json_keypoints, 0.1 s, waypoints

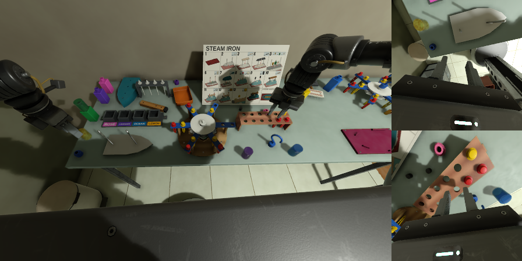R 515 -401 931, 0 0 -100, -54 -84 -1, 30. L 409 399 1034, 0 0 -100, -48 -87 0, 44. Base. Camera 119 -6 1448, 54 -4 -84, -7 -100 0
{"right": {"points": [514.5, -401.6, 1050.5, 528.4, -379.7, 930.6, 501.3, -422.3, 930.4]}, "left": {"points": [408.4, 398.7, 1153.7, 393.2, 371.1, 1033.5, 424.2, 427.0, 1033.8]}, "base": [0.0, 0.0, 0.000]}

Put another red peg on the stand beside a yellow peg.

{"right": {"points": [508.8, -434.3, 1024.0, 521.7, -413.4, 903.9, 494.2, -455.7, 904.2]}, "left": {"points": [409.3, 399.9, 1153.4, 393.1, 371.6, 1033.5, 424.0, 427.6, 1033.2]}, "base": [0.2, 0.0, 0.000]}
